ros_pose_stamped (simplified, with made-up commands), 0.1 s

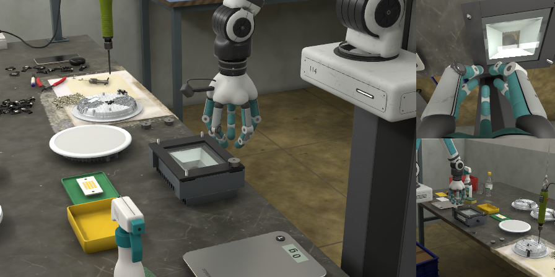R 402 -11 131, 0 0 -100, -90 -43 0, 34, tips 0 -25 146, 24 -8 146, 15 20 146, -15 20 146, -24 -7 146. Camera 1080 1187 716, -42 -82 -39, -89 46 0
pose: {position: {x: 0.4018, y: -0.0105, z: 0.1308}, orientation: {x: 0.845, y: -0.534, z: 0.002, w: 0.001}}
gripper: {position: 0.0338}
thumb: {thumb_x: 0.0000, thumb_y: -0.0248, thumb_z: 0.1463}
index: {index_x: 0.0236, index_y: -0.0078, index_z: 0.1463}
middle: {middle_x: 0.0147, middle_y: 0.0202, middle_z: 0.1465}
ring: {ring_x: -0.0149, ring_y: 0.0200, ring_z: 0.1463}
little: {little_x: -0.0236, little_y: -0.0074, little_z: 0.1464}

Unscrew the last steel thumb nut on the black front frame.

pose: {position: {x: 0.4050, y: 0.0070, z: 0.1311}, orientation: {x: 0.816, y: -0.578, z: -0.002, w: -0.004}}
gripper: {position: 0.0340}
thumb: {thumb_x: 0.0000, thumb_y: -0.0249, thumb_z: 0.1463}
index: {index_x: 0.0242, index_y: -0.0081, index_z: 0.1464}
middle: {middle_x: 0.0155, middle_y: 0.0197, middle_z: 0.1466}
ring: {ring_x: -0.0143, ring_y: 0.0203, ring_z: 0.1462}
little: {little_x: -0.0237, little_y: -0.0073, little_z: 0.1464}
